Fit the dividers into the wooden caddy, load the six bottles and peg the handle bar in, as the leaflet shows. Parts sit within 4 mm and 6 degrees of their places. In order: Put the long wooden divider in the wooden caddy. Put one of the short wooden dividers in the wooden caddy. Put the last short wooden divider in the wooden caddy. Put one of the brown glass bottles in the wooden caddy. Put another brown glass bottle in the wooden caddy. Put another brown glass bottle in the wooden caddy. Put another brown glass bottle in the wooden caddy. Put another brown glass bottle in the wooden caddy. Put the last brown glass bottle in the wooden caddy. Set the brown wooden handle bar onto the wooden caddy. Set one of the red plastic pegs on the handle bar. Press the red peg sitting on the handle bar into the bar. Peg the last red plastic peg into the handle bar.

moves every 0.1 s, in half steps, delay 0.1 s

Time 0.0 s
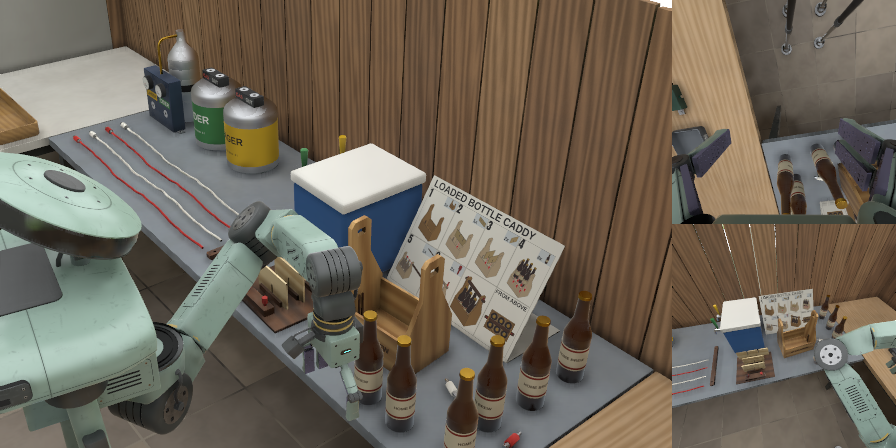C531 R497739506500600500454500589120e462709583

hold
B505498504
B517495515
B532490528
B543487538
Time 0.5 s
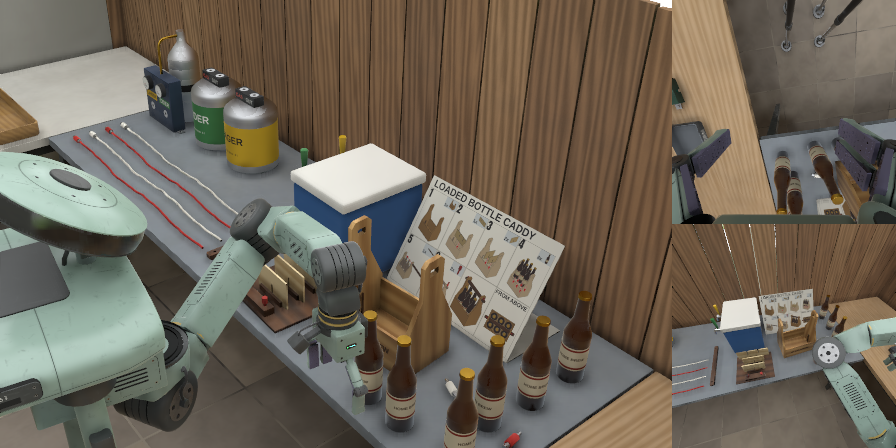C531 R501738510500600500451500587120e464709585

B549485543
B549485543
B540488535
B527492524
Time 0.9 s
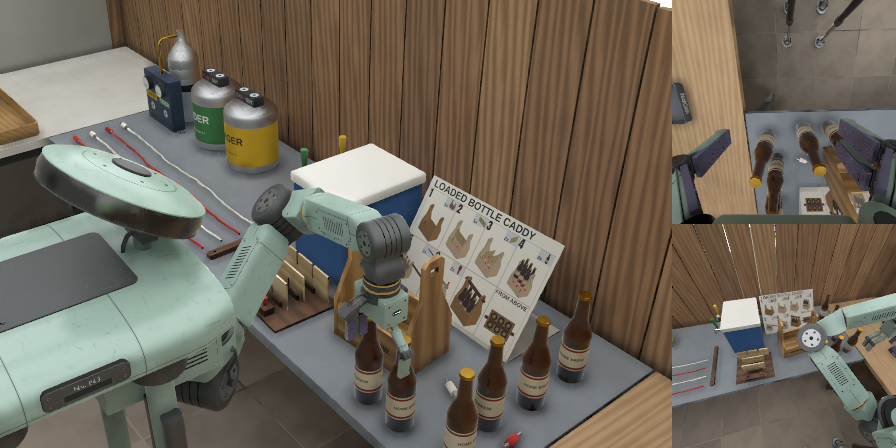C531 R519739532500600500441500581120e472709601

B511496511
hold
hold
hold
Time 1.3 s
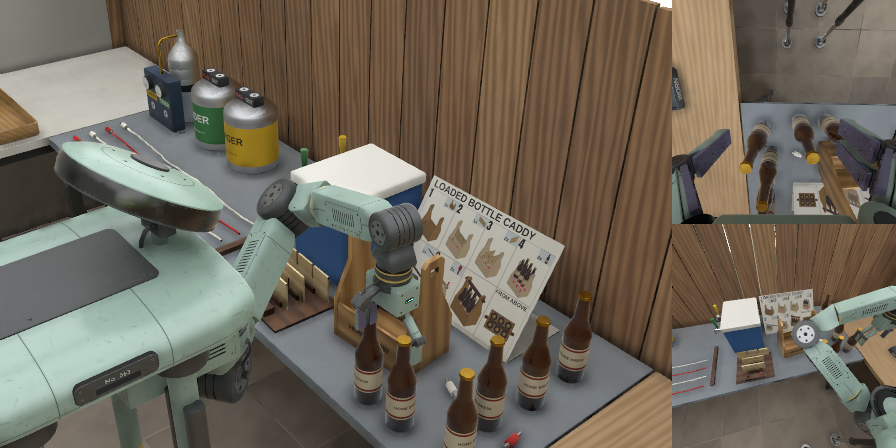C531 R522739537500600500438500579120e474710606

hold
hold
hold
R491504523500494500460
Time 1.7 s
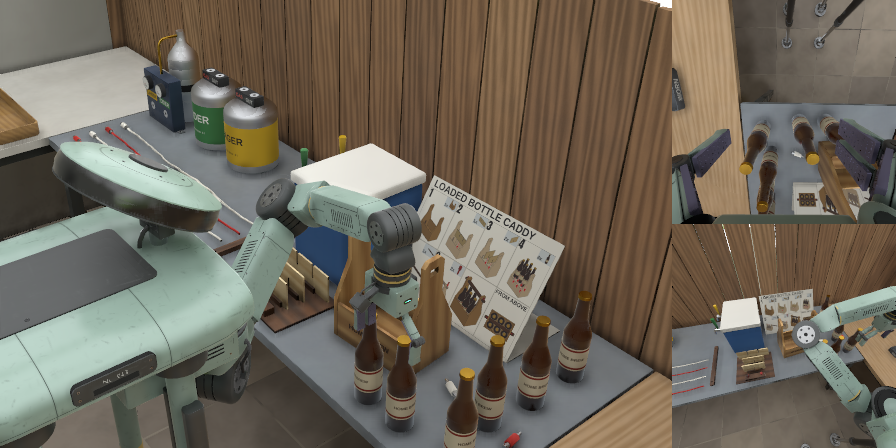C531 R522739537500600500438500579120e474709606

R483510551500486500460
R473514575500478500460e428522532
R467516589501474499460e392506528
R467518595501472499460e383502521
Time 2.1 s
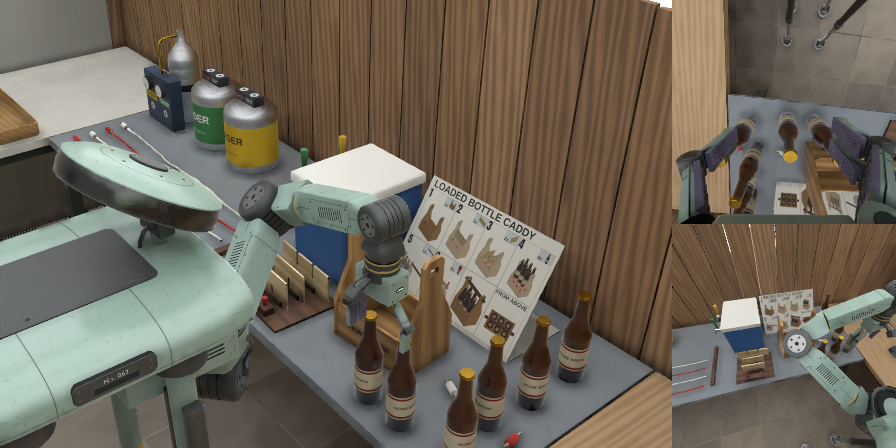C531 R518741549500600500429500571104e464713611

R466518599501472499460e377498510
R466518599500472500460e388506504
R464520600500470500460e397506496
R466520602501470499460e400502487
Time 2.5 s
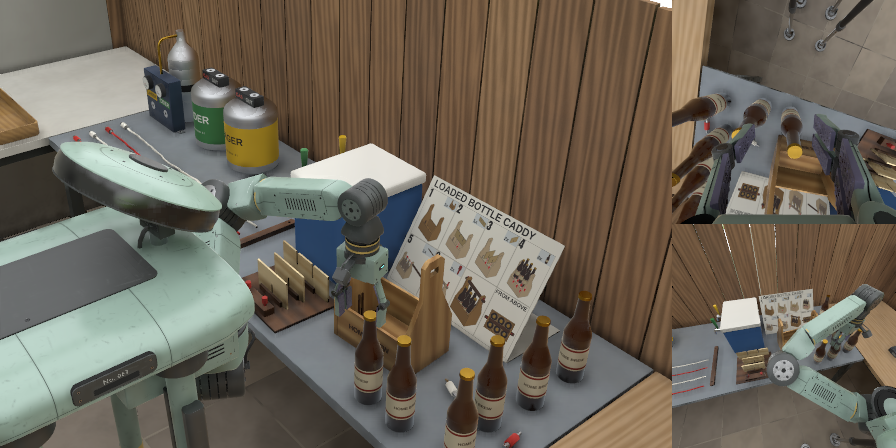C531 R510745571501600500416501554068e439714614

R466518599503472500465e417508487
R466520602503472500500e429518489
R467522600501470499500e428500479
R467522600501470499500e436494476
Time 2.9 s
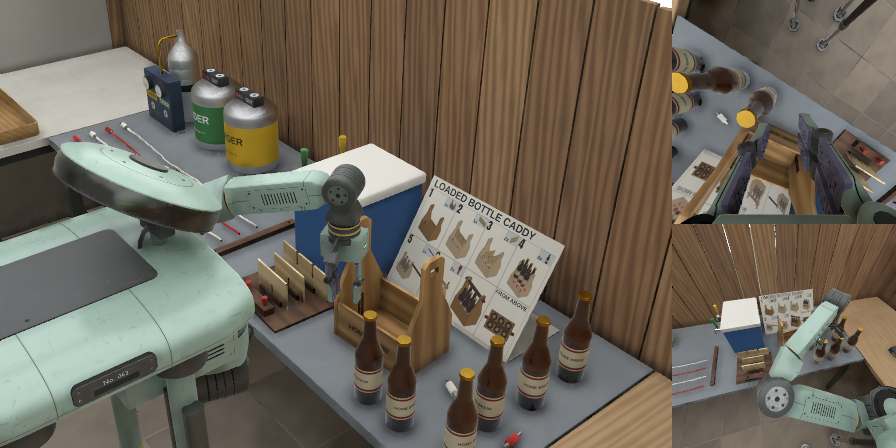C531 R503750593502600501406502534031e419716611

R466520599501472499500e451508484
R469522599501472499500
R470522600503470497500
R469522599503470497500
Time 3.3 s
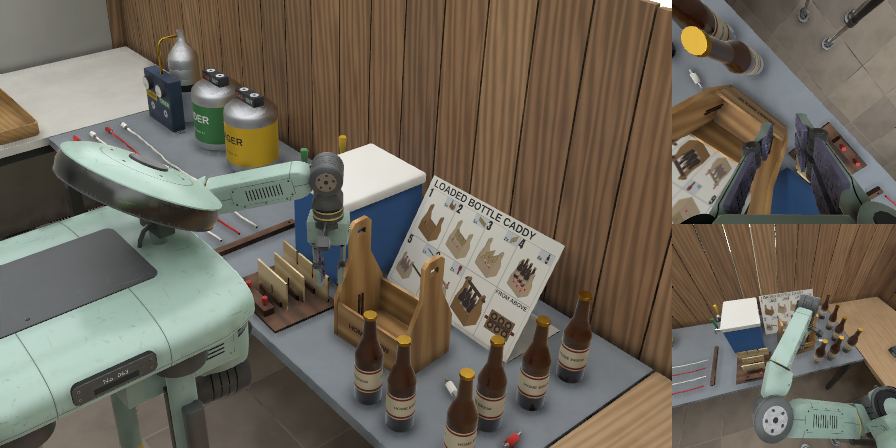C531 R495755615503600501401503512028e407718608

R469522599501472499500
R470524600501472499500
R472524599503472497500
R473524600503472497500
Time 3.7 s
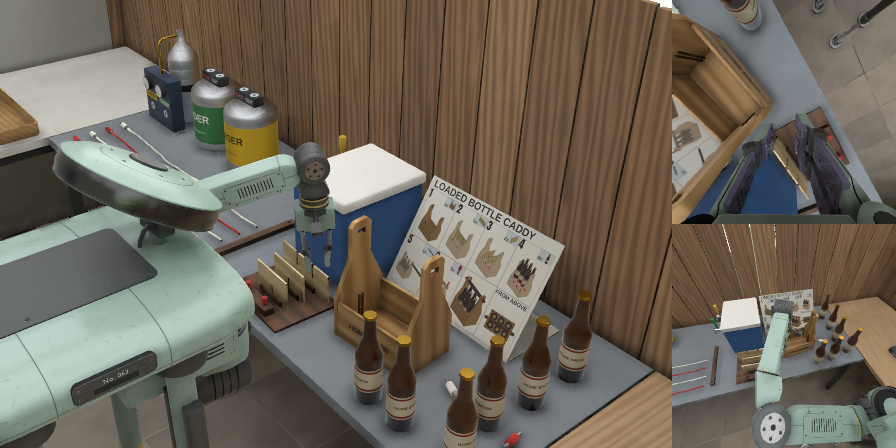C531 R488760637504600502401504490028e403723607

R474526602501470496500
R476530600501470496500
R477532599503472497500
R483536599503472497500
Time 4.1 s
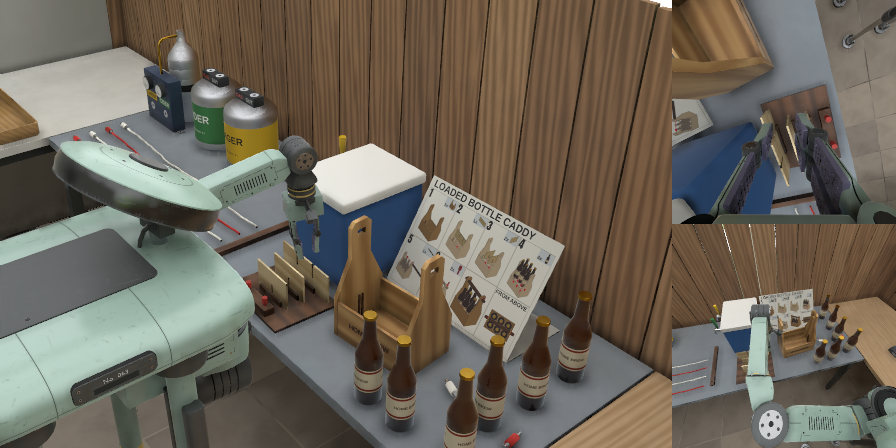C531 R481766659506600503405507468028e404727609

R490542598501472499500
R497552591500472500500
R503558582500474500500
R507554558500482500500
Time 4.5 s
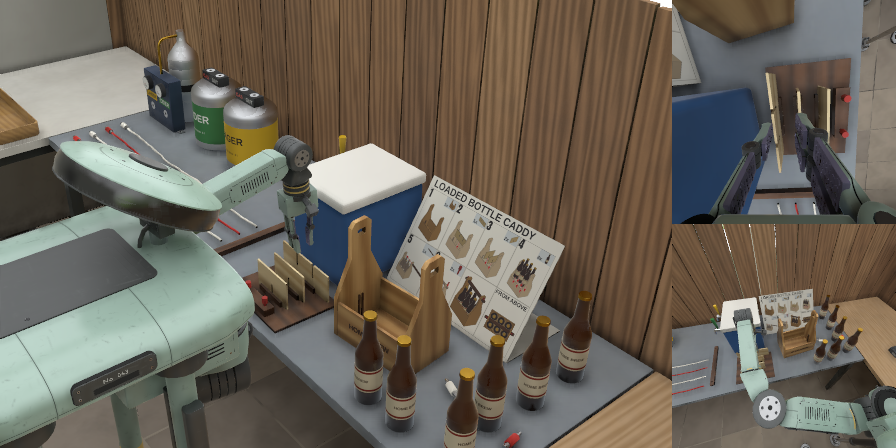C531 R478776679506600504414507449028e411731613

R507546535500488500500
R507526516
hold
hold
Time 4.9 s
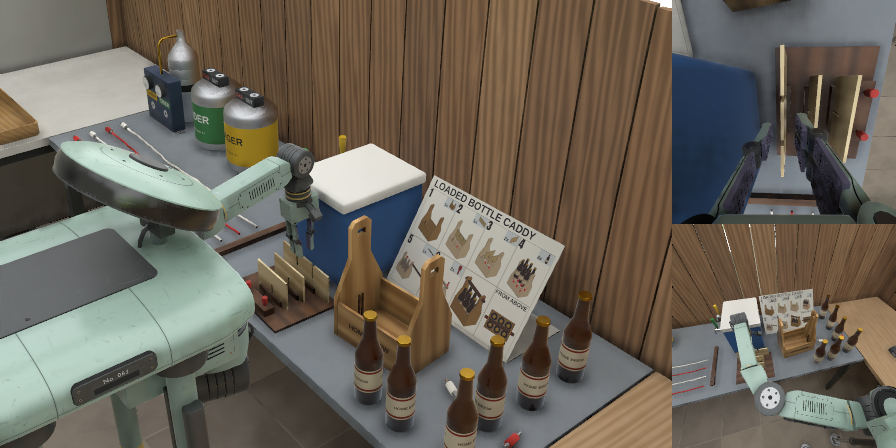C531 R479784686506600503418507443028e417735616

hold
hold
hold
R503514503497500506500
R504528504494500508500
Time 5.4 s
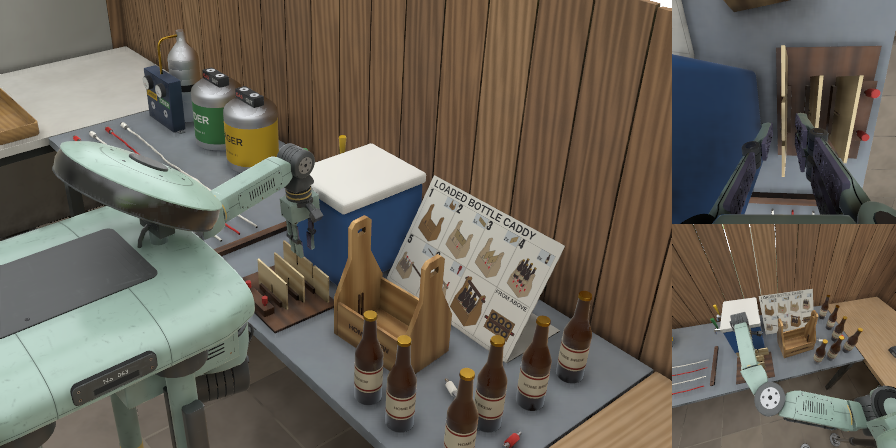C531 R479784686506600504418507443028e417735616

R506538503494500508500
R504536501497500506500
R501534501
R500530500
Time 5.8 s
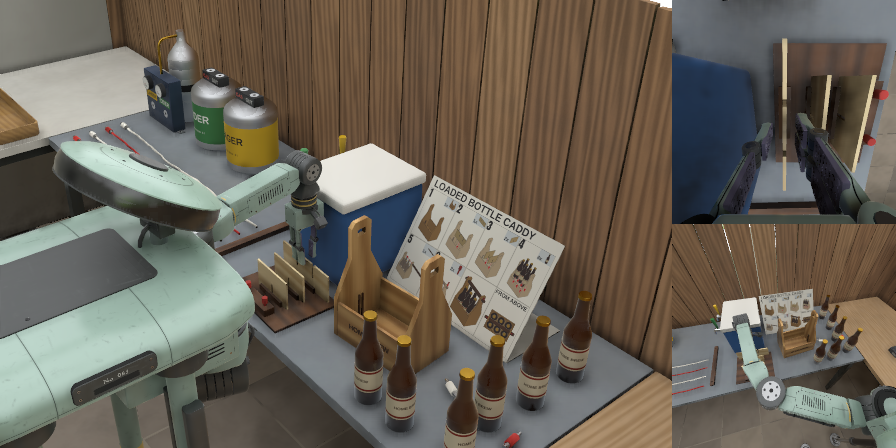C531 R480791687500600500418500443028e422738617

R500518500
hold
R500500500
R500500500500500500472
hold
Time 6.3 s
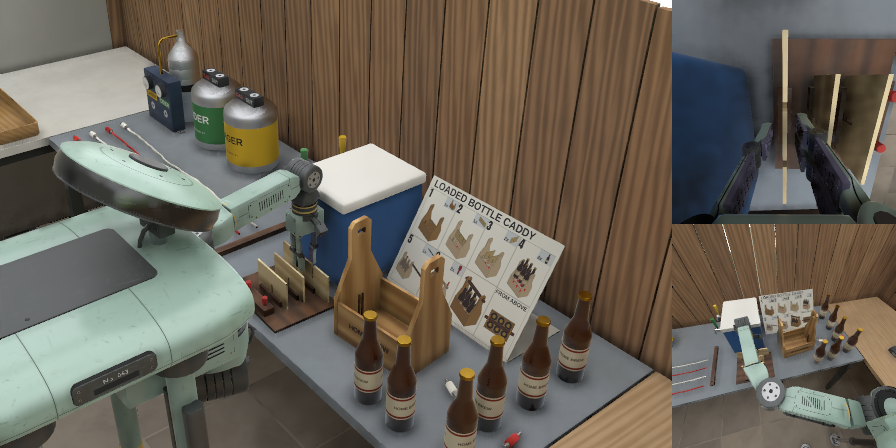C531 R480795687500600501418500443028e422740618

hold
hold
hold
hold
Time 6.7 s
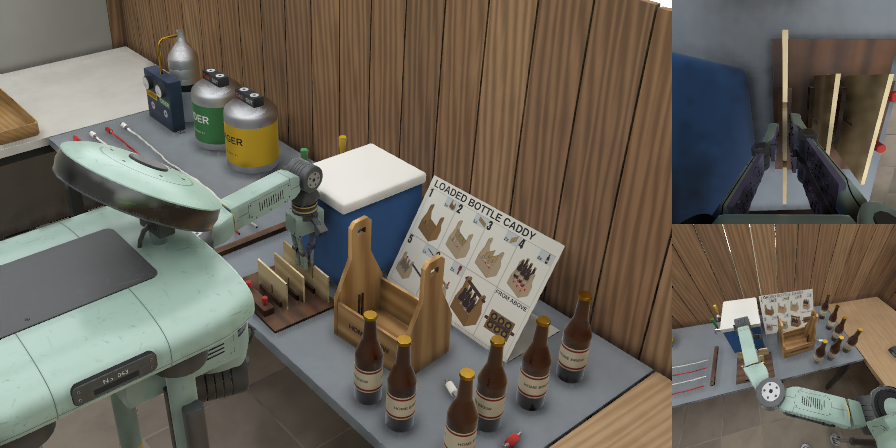C531 R480795687500600500418500443012e422740618

hold
hold
hold
hold
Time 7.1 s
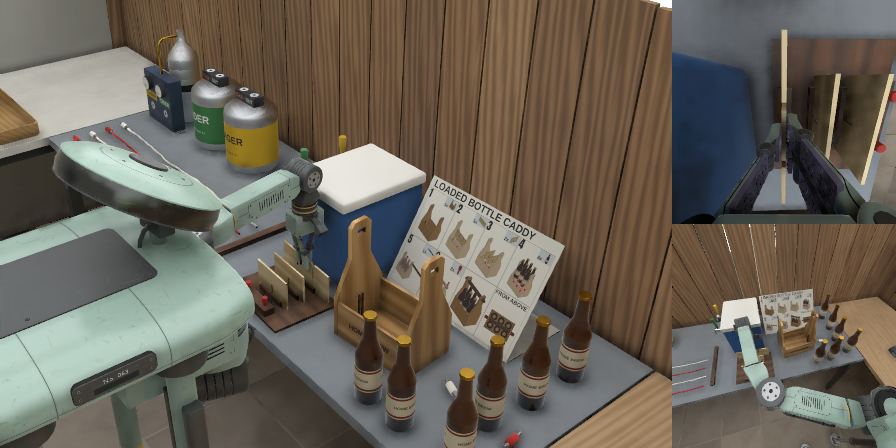C531 R480795687500600500418500443004e422740618

hold
hold
R500478500
R500458497
R501446490
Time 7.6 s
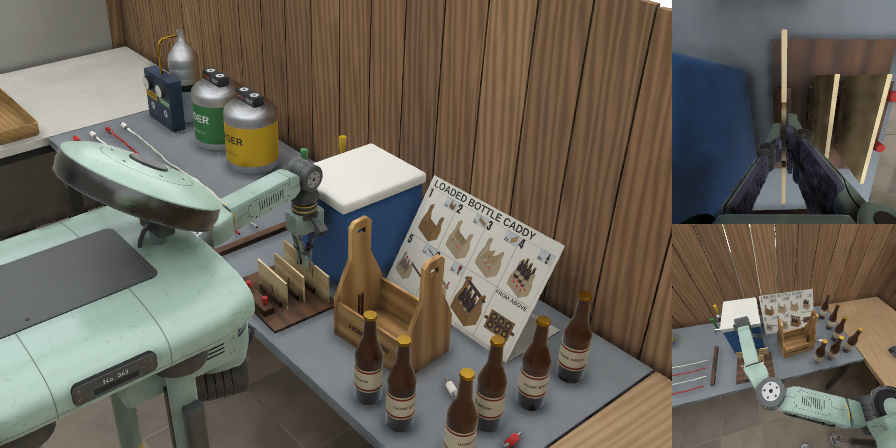C531 R480794687500600500418500443004e422739617

R501446479500502500500
R503436460500506497500
R504426445501510496500
R507420434501510496500
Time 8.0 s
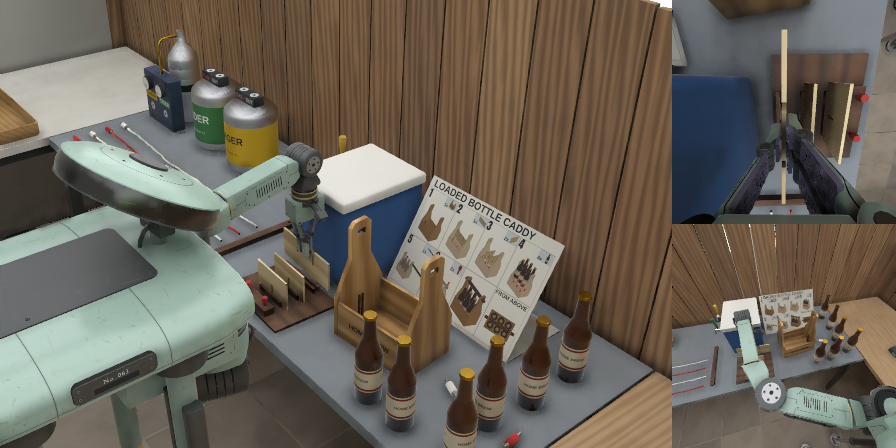C531 R481781682501600501417501445004e419733616

R509420426500512497500
R511422424500512497500
R514422421500512497500
R517426418497512497500
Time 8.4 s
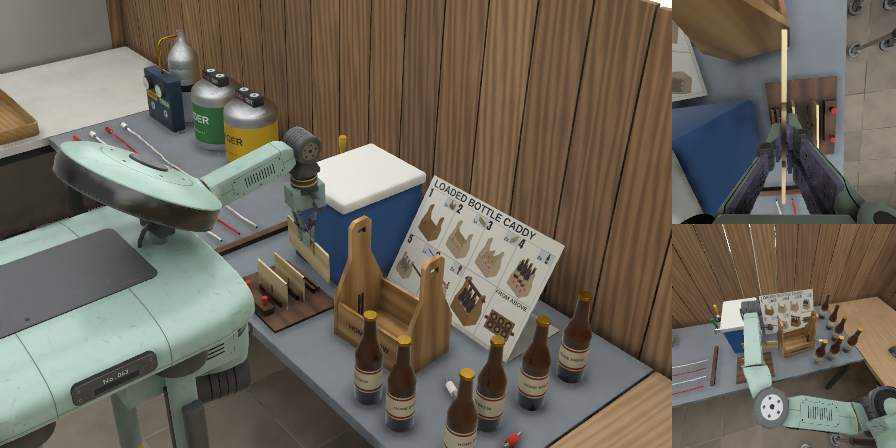C531 R482764667504600503412505452004e411724611

R523434415496512499500
R528442412496512499500
R534448410494512500500
R540454404492512500500
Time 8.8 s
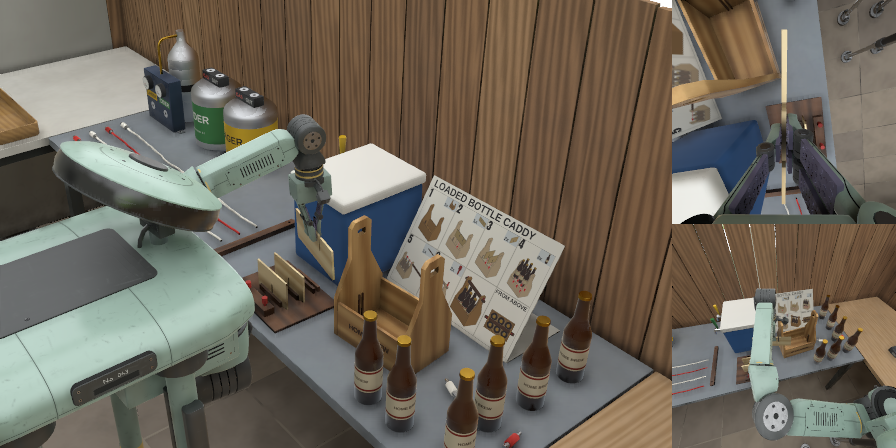C531 R487749648505600502409506460004e408717608

R545462404492512500500
R551468407492512500500
R558472408490512501500
R565476418490514501500
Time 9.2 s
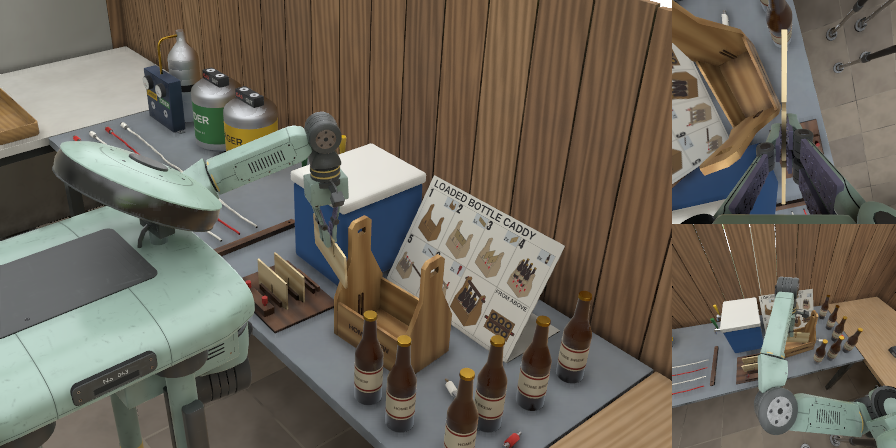C531 R497740627505600497405503468004e413712607

R574482429492516500500e564480510
R579492458496516499500e569486510
R581504490499518499500e575496513
R579524523503518500500
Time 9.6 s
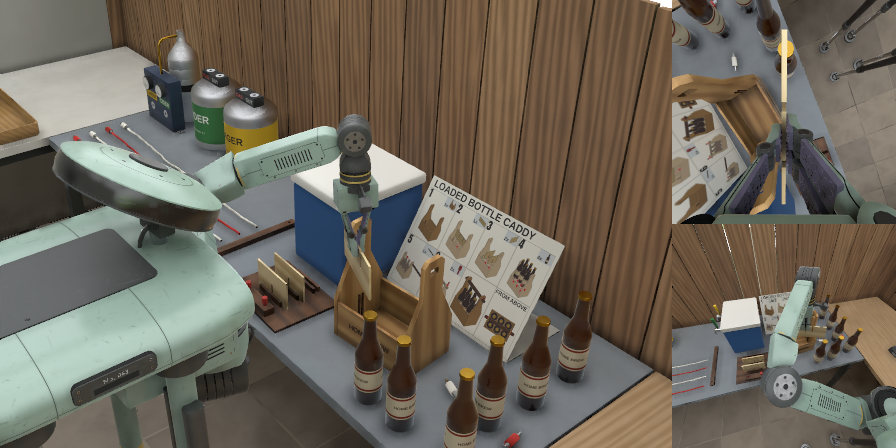C531 R512736613503600491402501479004e426708609

R572542547508518500500
R556556562511518500500
R542562568513514501500
R530558555510510501500
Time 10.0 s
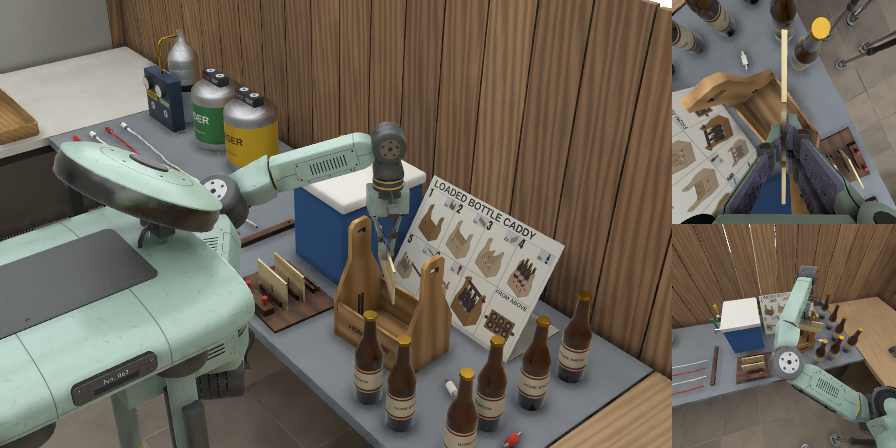C531 R527744621501600495400501493004e442711613

R518548535508506500500
R506526517
R500508506501502499500
hold
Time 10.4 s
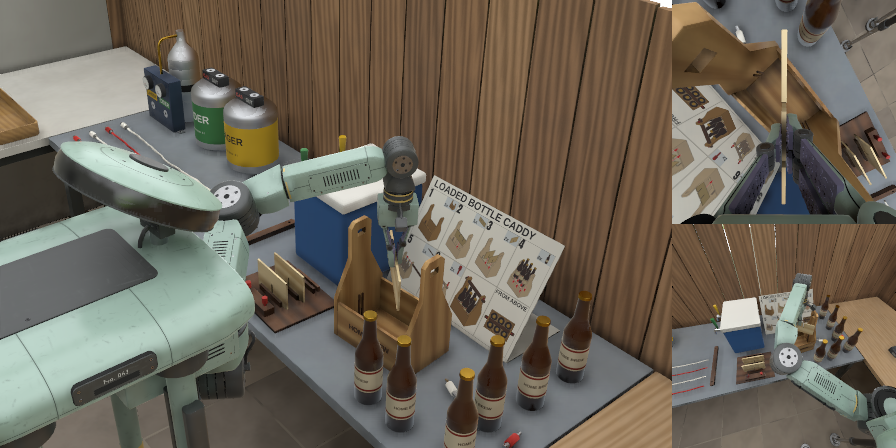C531 R532754629500600500400500498004e446715615

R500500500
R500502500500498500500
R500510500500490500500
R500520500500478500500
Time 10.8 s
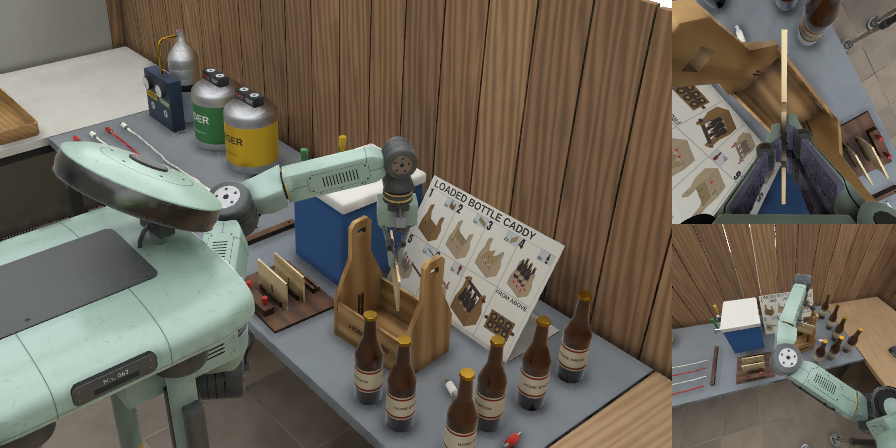C531 R532754630500600500400500498004e445716615

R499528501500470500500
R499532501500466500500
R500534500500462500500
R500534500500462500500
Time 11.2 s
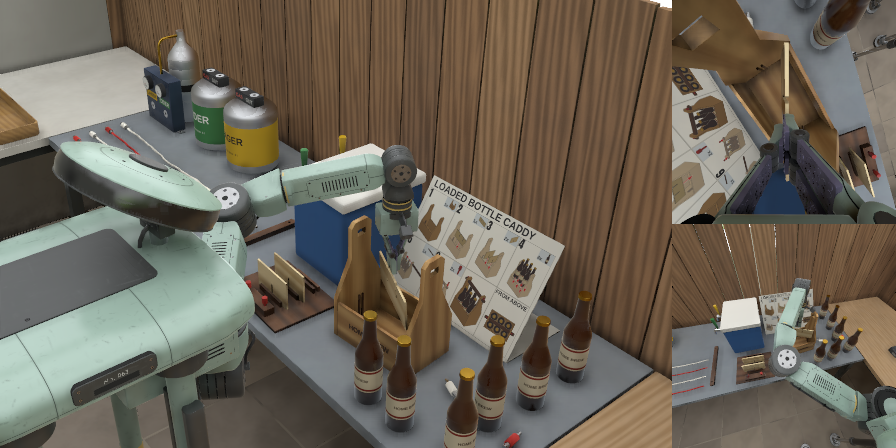C531 R532760630500600500403500477000e444717615

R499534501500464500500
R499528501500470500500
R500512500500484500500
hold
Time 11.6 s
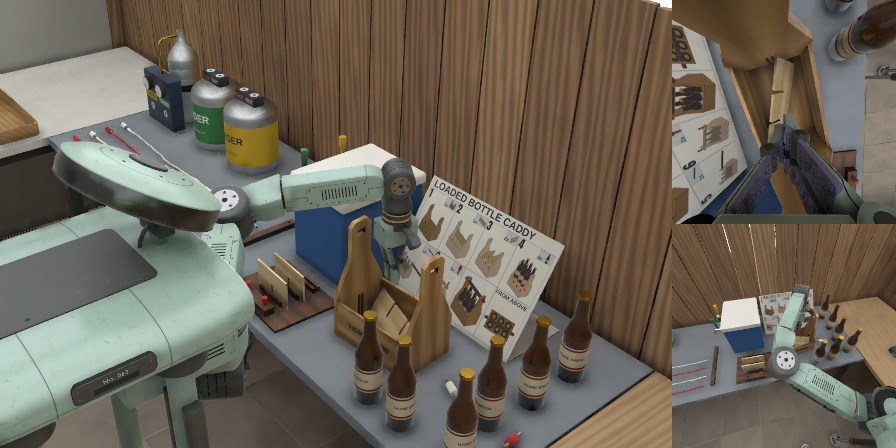C531 R532767630500600500412500452000e443719616

hold
R500514506499506499536
R501532510497512497500
R503548511496516496500
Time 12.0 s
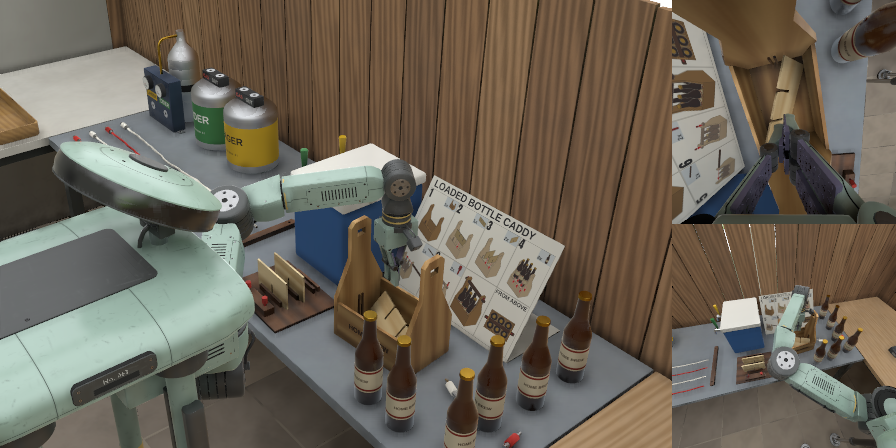C531 R532768630500600500412500452000e443719616

R507556510497520497500
R516556501500520500500
R521554493503518503500
R516548493506514503500
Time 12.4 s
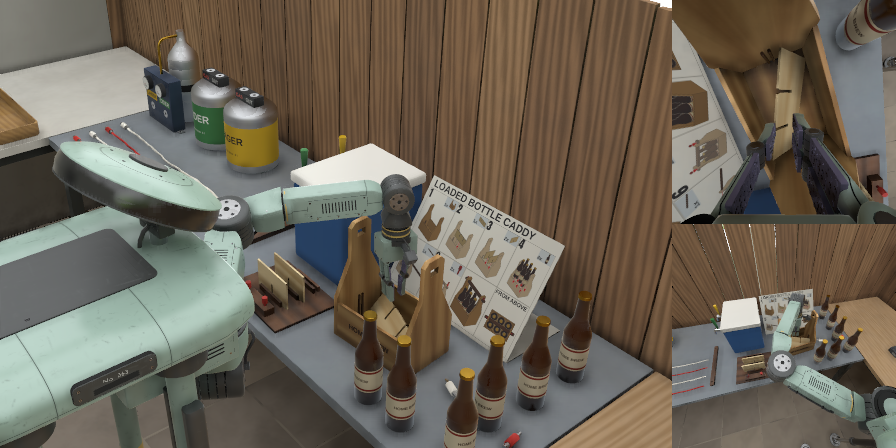C531 R533778632502600498407501463021e444727618

R508538494
R503520497501502501500
R500506500
hold
